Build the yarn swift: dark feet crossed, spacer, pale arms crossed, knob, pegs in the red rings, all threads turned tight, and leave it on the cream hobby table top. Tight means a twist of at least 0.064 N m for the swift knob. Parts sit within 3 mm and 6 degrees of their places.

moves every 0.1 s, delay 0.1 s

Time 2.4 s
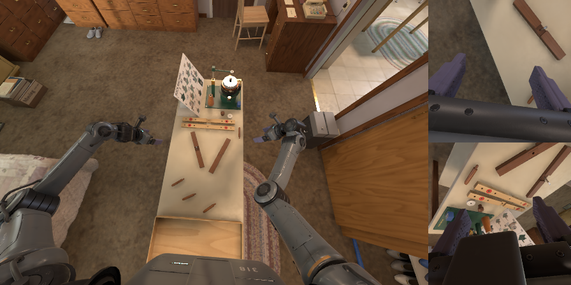C569 R567698341454587520433481428094e550638254 L414692336521592533582502442094e371612247

hold
B501496496
B502484487
B503470475
B504457463
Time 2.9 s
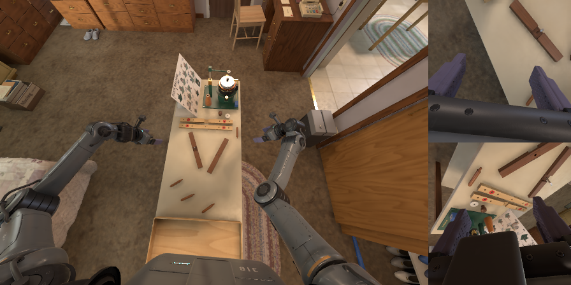C569 R570696336454587519433481428094e554636249 L417689330520592533582502443094e375610240

B505447455
B505443452
B505443453
B505448456
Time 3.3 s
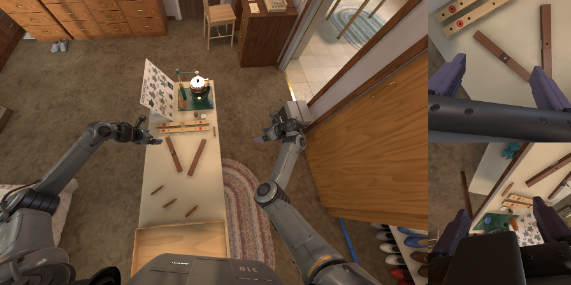C568 R575696339455587521432481430094e552636252 L422689336521592532581502441094e373610245

B504457464
B503470474
B502485487
hold
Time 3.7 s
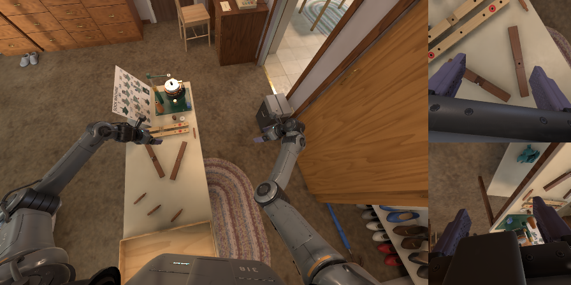C568 R569695338454587520433481428094e550635251 L416689333520592533582502443094e371610243

hold
hold
hold
hold
